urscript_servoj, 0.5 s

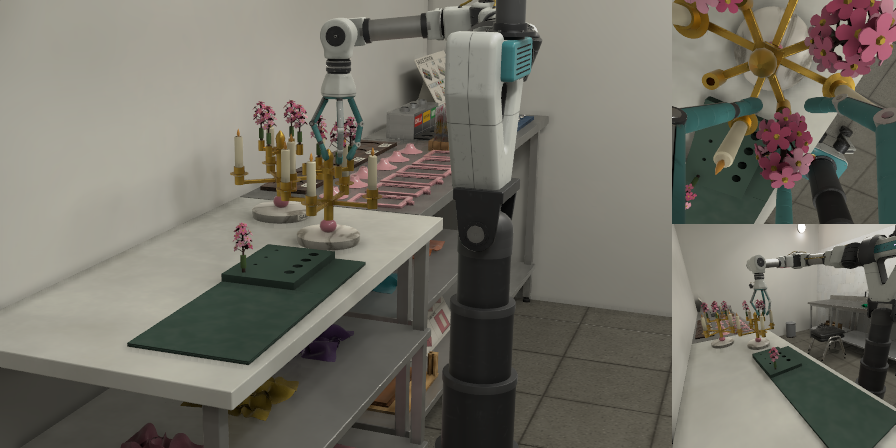R joints 110 74 -115 87 -84 84 14, 492 -468 228, 0 1 -100, -100 5 0, 48, tips 0 -31 199, 26 15 199, -26 15 199. Torso joints 486. Base. Camera -466 1800 728, 38 -89 -26, -92 -39 0
servoj([1.9119, 1.2974, -2.0092, 1.5169, -1.4735, 1.4670, 0.2400])
rq_move(185)
set_thumb([0.000, -0.031, 0.199])
set_index([0.026, 0.015, 0.199])
set_middle([-0.026, 0.015, 0.199])
set_torso([0.486])
set_base([0.000, 0.000, 0.0000])

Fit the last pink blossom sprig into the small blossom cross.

servoj([1.9407, 1.3002, -1.9899, 1.5193, -1.4703, 1.5141, 0.2414])
rq_move(174)
set_thumb([0.000, -0.034, 0.199])
set_index([0.030, 0.017, 0.199])
set_middle([-0.029, 0.017, 0.199])
